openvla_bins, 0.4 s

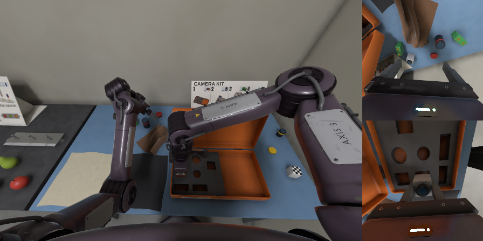R -1 206 579, 0 65 76, -2 76 -65, 43. L -175 -42 657, 24 33 91, -81 -44 38, 110. Base. Head 0 49. Camera 663, 0 -66 -75

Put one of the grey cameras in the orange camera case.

130 134 134 128 129 129 78 128 128 128 128 128 128 255 128 128 128 128 128
